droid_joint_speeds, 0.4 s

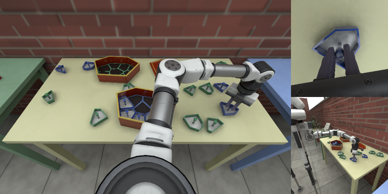R joints 7 93 95 80 86 86 -42, 644 -437 38, 0 1 -100, -71 -71 0, 17. Torso joints 615. Base. Head 0 50. Camera 247 0 583, 65 0 -76, 0 -100 0

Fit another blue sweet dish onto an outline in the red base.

[0.00, 0.03, -0.02, 0.01, -0.03, 0.03, 0.00, 1.00, 0.000, 0.000, 0.000, 0.000, 0.00, 0.00]
